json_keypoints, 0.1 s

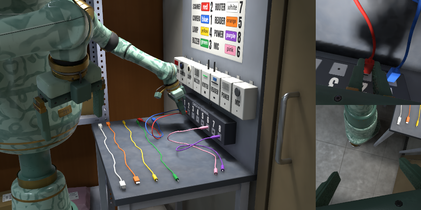R 358 -232 1165, -24 26 -93, 39 91 16, 110. L 295 631 910, 28 24 -93, -65 76 0, 16. Base. Camera 766 -740 1394, -38 88 -30, 92 39 -2
{"right": {"points": [386.3, -263.9, 1276.9, 332.1, -291.2, 1154.7, 382.9, -173.3, 1174.9]}, "left": {"points": [262.0, 602.6, 1022.1, 283.5, 644.9, 910.4, 306.7, 617.6, 910.3]}, "base": [0.0, 0.0, 0.000]}

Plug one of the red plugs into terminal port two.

{"right": {"points": [386.3, -263.9, 1277.0, 332.2, -291.4, 1154.7, 383.1, -173.5, 1174.8]}, "left": {"points": [265.9, 606.5, 1022.4, 292.4, 642.8, 910.7, 305.4, 627.6, 910.7]}, "base": [0.1, 0.1, 0.000]}
